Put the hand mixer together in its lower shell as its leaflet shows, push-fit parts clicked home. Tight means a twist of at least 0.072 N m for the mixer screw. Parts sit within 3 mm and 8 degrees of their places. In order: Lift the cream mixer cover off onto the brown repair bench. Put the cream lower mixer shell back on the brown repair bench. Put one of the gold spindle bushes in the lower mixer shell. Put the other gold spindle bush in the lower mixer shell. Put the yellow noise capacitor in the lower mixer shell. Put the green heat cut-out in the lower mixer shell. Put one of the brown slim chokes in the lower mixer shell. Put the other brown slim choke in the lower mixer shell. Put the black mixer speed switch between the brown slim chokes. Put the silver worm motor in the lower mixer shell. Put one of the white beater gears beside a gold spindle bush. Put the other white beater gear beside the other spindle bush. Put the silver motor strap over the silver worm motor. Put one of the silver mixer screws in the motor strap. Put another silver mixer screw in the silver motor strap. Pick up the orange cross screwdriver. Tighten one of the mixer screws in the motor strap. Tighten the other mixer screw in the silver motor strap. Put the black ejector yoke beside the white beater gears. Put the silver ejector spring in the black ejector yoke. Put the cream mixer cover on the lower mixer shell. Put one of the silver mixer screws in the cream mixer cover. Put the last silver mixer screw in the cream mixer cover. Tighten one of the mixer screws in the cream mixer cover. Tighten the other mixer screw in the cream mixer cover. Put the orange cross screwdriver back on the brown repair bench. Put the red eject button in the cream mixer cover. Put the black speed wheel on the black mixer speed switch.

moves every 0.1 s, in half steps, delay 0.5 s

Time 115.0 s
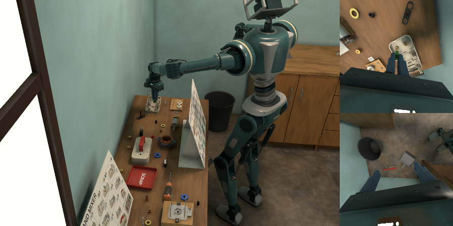C534 R630786860500600500518500402092e686718812 L482795715500600500424500565008e511710653

L491534508500482500500
L496522502
L500512500501500502500
L500506500
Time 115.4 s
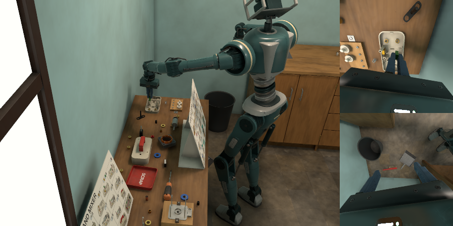C534 R630786860500600500518500402092e686718812 L474797723500600499403500523008e511714665

L499504498
hold
hold
hold
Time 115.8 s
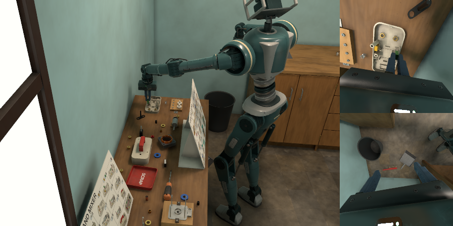C534 R630786860500600500518500402092e686718812 L472804725500600499400500506008e513719672

hold
hold
hold
L501502502
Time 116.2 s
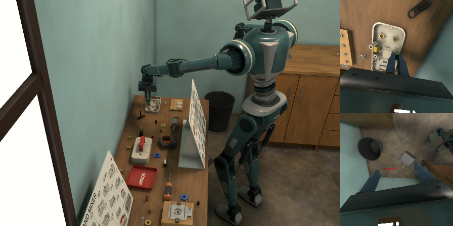C534 R630786860500600500518500402092e686718812 L472805725500600500400500507008e513719672

L501506502
L501510502
L500510500
L500510500
L500508500
L501508502
L499508503
L500510500
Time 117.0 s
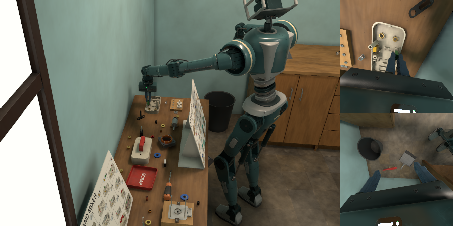C534 R630786860500600500518500402092e686718812 L472807726500600500400500507008e514720673

L500510500
L500510500
L500510500
hold
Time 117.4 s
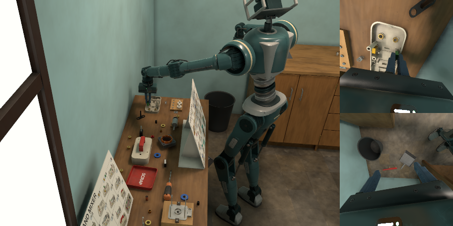C534 R630786860500600500518500402092e686718812 L472809726500600500400500507008e514721673

L500500500
hold
hold
hold
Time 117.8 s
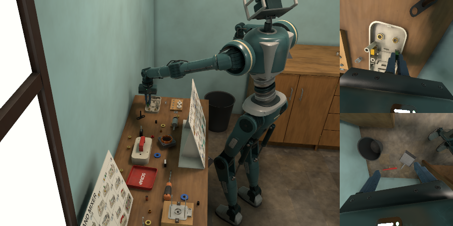C534 R630786860500600500518500402092e686718812 L472811726500600500400500507008e515722675

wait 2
L500502500
L500508500
L500512500
L500516500
L500518500
hold
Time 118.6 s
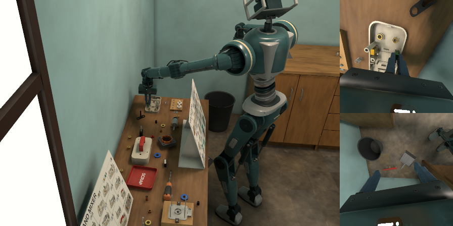C534 R630786860500600500518500402092e686718812 L472811726500600500400500507008e515722675

hold
L500518500
hold
hold
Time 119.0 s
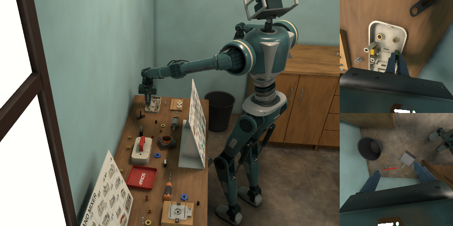C534 R631786860500600500518500402092e686718812 L472811726500600500400500507008e516723676

hold
hold
hold
hold
L502512499
L501508497500500500510
L501506497500500500505
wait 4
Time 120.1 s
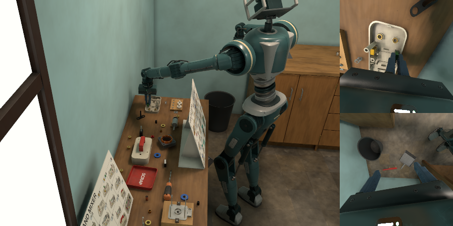C534 R631786860500600500518500402092e686718812 L472811726500600500400500507008e515723675

L499504498
L499496498
L499482498
L500462500
L500450500
L500442500
L500440500
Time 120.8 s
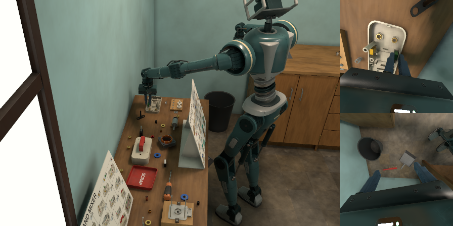C534 R631786860500600500518500402092e686718812 L472811726500600500400500506013e515723675

L500452500
L500470500
L498486501
hold
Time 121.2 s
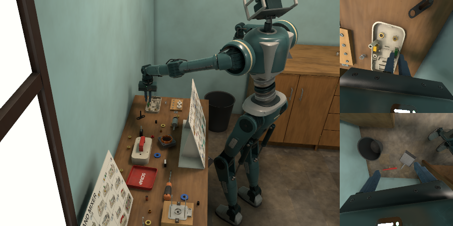C534 R630786860500600500518500402092e686718812 L472804726500600500400500506013e513718671

hold
hold
B499501500
B496504500
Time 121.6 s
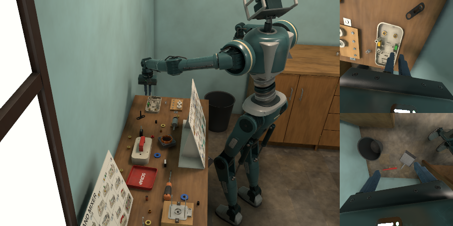C534 R630786860500600500518500402092e686718812 L472793726500600500400500506013e511713667

B492509500
B487515500
B483519500
B480523501
B477526501
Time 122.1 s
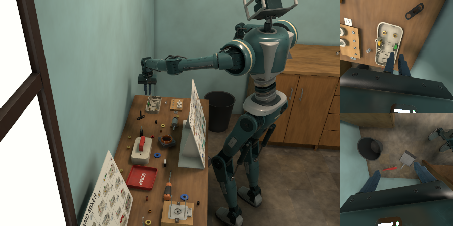C534 R630786860500600499518500402092e686718812 L472793726500600500400500506013e511713667

B473529500
B471532500
B470534501
B469536501
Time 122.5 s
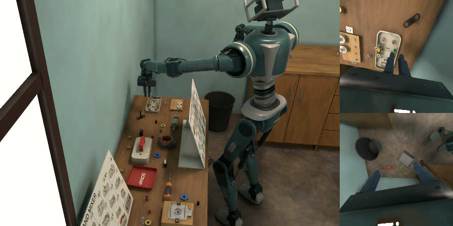C534 R630786852500600499518499402092e686718804 L471793718500600500400500506013e511713659

B468536500
B467536500
B468535501
B470534501
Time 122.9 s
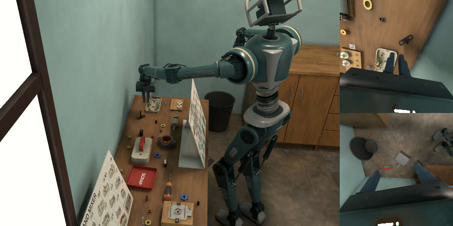C534 R629786835500600499518500402092e684718787 L470793700500600500400500506013e510713642

B472532500
B474530500
B476526500
B479522500
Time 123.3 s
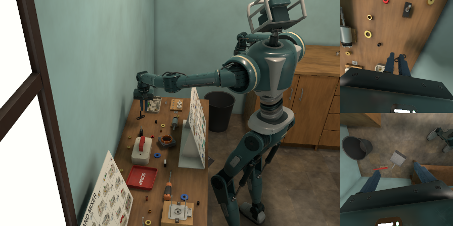C534 R627786813500600500519500402092e683718765 L469793678500600500400500506013e509713620

B483519500
B488515501
B492510501
B496504500
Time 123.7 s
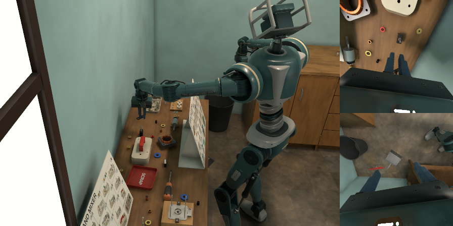C534 R625786794500600500519500402092e681718746 L467793659500600500400500506013e507713601

hold
hold
hold
hold
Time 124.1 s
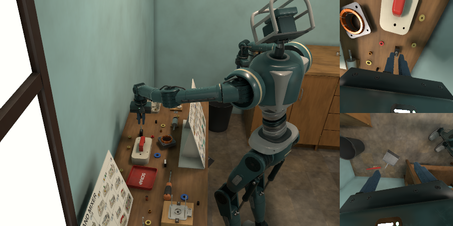C534 R625786782500600500519500402092e681718735 L467793647500600500400500506013e507713589

hold
hold
L498492490500498500500
L495484478500494500500
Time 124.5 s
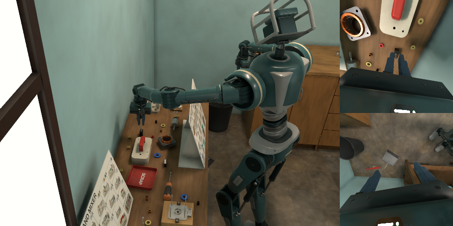C534 R625786781500600499519500402092e681718733 L467793646500600500400500506013e507713588

L490484458500490500500
L487488440500486500503
L480494419500478500500
L478500405500470500505
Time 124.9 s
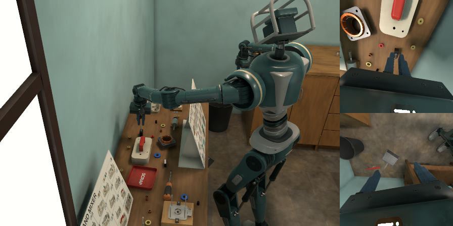C534 R625786781500600499519500402092e681718733 L467793646500600500400500506013e507713588

L476506397500464500500
L477508392500460500504
L477510392499458498500
L475512393500458500500
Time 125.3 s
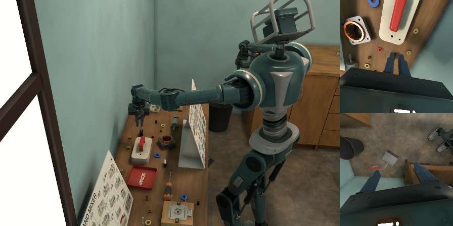C534 R625786781500600499519500402092e681718733 L465790637500600500400500499014e506710579

L475516393500456500500
L475516393500456500500
L475518393500458500500
L476520395500462500500
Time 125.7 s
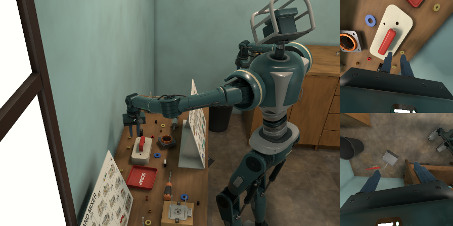C534 R625786781500600499519500402092e681718733 L460791614500600500404500472023e507709563

L477524399500466500500
L479528409500470500500
L484532428500478500500
L489534450500486500500
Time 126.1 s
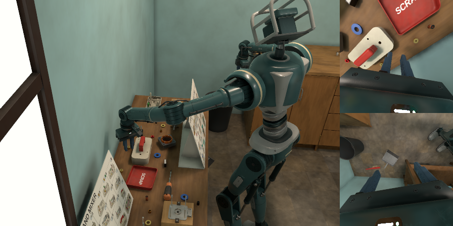C534 R625786781500600499519500402092e681718733 L455794590500600500419500442023e511708551

L494530472500490500500
L497522488
L498512496498498501500
L499506498
